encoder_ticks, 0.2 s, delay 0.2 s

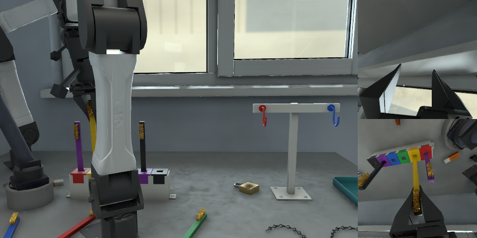R joints 76 -8 96 77 104 29, 140 -59 186, 30 18 -94, -70 71 -9, 11. L joints 0 -12 76 84 89 6, 310 292 292, 52 -2 -85, -8 99 -7, 75. Camera -196 -756 308, 65 74 -16, 75 -66 -1
2918,1961,3144,2921,3235,2381,11,2048,1913,2915,3009,3058,2116,75

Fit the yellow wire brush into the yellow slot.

2930,1887,3253,2845,3245,2386,1,2048,1913,2915,3009,3058,2116,75
